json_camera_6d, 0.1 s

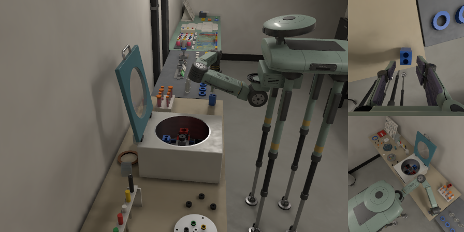R 281 -200 2073, 0 86 51, 39 -47 79, 51. Base. Camera 1036, 0 -86 -52
{"arm": {"position": [0.281, -0.200, 2.073], "rotation": [-0.920, -0.198, 0.339, 0.392, -0.470, 0.791], "gripper": 0.051}, "base": [0.000, 0.000, 0.000]}

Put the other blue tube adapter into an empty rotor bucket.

{"arm": {"position": [0.281, -0.198, 2.074], "rotation": [-0.920, -0.199, 0.338, 0.392, -0.476, 0.787], "gripper": 0.051}, "base": [0.000, 0.000, 0.000]}
